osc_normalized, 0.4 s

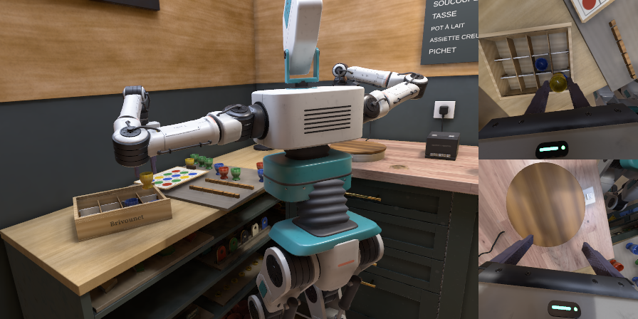R 338 -384 214, 0 0 -100, 0 100 0, 128. L 275 499 164, 1 -1 -100, 13 -99 1, 46. Base. Camera -813 595 457, 90 -37 -25, -39 -92 -5

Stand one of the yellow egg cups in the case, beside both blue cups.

[0.000, 0.000, 0.000, 0.000, 0.000, 0.000, -1.00, -0.172, 0.280, -0.105, 0.001, 0.001, -0.047, 0.44, 0.000, 0.000, 0.000]
